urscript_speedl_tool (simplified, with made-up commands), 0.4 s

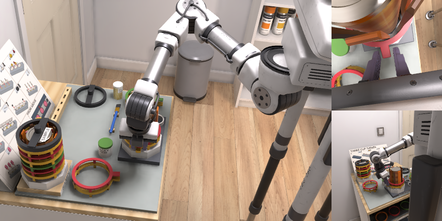R -12 899 892, 2 95 30, 100 1 -9, 26. Base. Camera 1005, 5 64 76, 100 -8 0

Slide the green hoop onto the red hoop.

speedl(in_tool([0.035, 0.000, -0.170, 0.02, -0.01, -0.05]), a=5)
rq_move(195)
set_base([0.000, 0.000, 0.000])
